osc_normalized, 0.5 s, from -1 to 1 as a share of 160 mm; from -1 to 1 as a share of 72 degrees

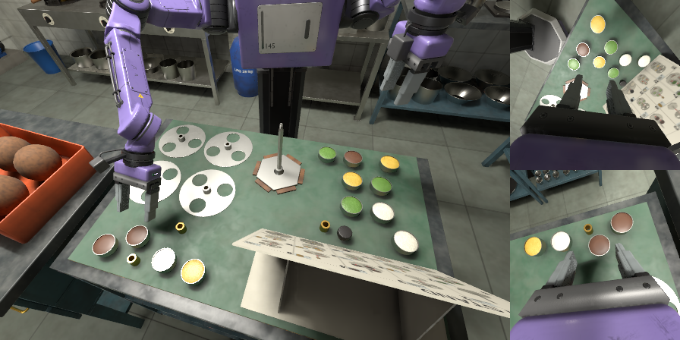R 694 -404 111, 57 -20 -80, -34 -94 0, 72. L 524 198 310, 0 0 -100, 98 20 0, 45. Camera 979 -84 613, -63 -4 -78, -1 100 -5

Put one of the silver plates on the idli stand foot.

[0.126, -0.075, -0.115, -0.026, -0.062, -0.051, -0.53, -0.015, -0.040, -0.021, 0.007, -0.002, -0.640, 0.03]
